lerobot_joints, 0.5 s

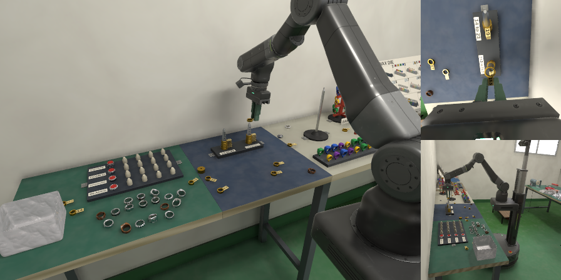R joints -9 54 61 6 65 90, 682 57 934, -2 9 -100, 99 12 -1, 13. Torso joints 485. Base. Camera -235 500 1358, 86 -23 -47, -27 -96 -3
{"j1.pos": -9.4, "j2.pos": 53.8, "j3.pos": 60.8, "j4.pos": 5.7, "j5.pos": 65.5, "j6.pos": 90.4, "grip.pos": 12, "t1.pos": 485.0, "forward.pos": 0.0, "left.pos": 0.0, "turn_left.pos": 0.0}

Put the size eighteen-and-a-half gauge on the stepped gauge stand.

{"j1.pos": -9.5, "j2.pos": 57.7, "j3.pos": 62.4, "j4.pos": 5.8, "j5.pos": 59.3, "j6.pos": 89.9, "grip.pos": 0, "t1.pos": 485.0, "forward.pos": 0.0, "left.pos": 0.2, "turn_left.pos": 0.0}
